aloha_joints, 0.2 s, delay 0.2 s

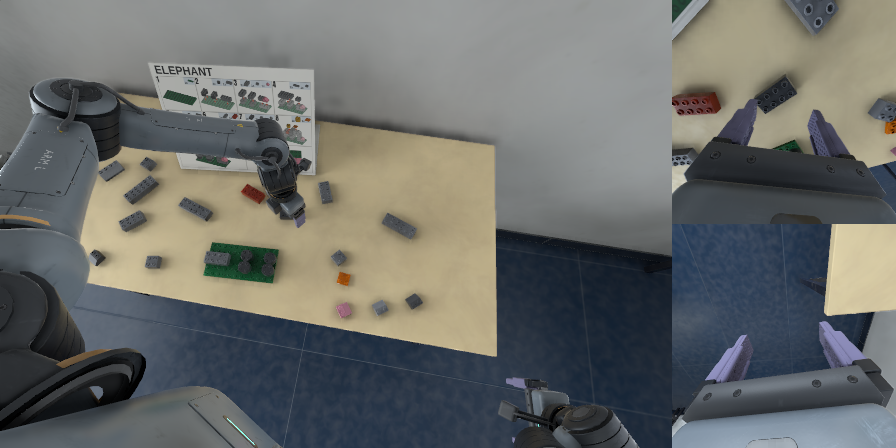R joints -15 5 7 122 20 -109 32, 330 -330 137, 0 0 -100, 84 54 0, 94. L joints 61 56 -97 94 -59 -17 -65, 406 342 61, 0 0 -100, -16 -99 0, 72. Torso joints 515. Base. Camera 205 34 863, 29 22 -93, 60 -80 0
[1.065, 0.979, -1.692, 1.639, -1.038, -0.304, -1.138, 0.77, -0.258, 0.082, 0.124, 2.130, 0.356, -1.900, 0.561, 1.00, 0.515, 0.000, 0.000, 0.000]

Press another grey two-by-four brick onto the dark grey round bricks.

[1.172, 0.721, -1.736, 1.245, -1.070, -0.147, -1.650, 0.77, -0.258, 0.081, 0.125, 2.130, 0.357, -1.901, 0.559, 1.00, 0.515, 0.000, 0.000, 0.000]
